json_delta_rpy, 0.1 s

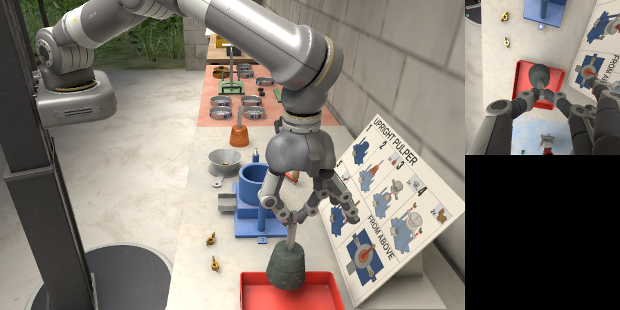R 392 -667 223, 4 -1 -100, 97 -23 4, 3, tips 0 -16 175, 30 95 176, 0 10 178, -30 100 174. Camera 78 -1076 623, 36 80 -48, 91 -41 0

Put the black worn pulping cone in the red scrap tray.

{"arm": {"position": {"x": -0.3, "y": -1.0, "z": -15.9}, "rotation": {"roll": 0.1, "pitch": -0.1, "yaw": 0.0}, "grip": 0.00}}
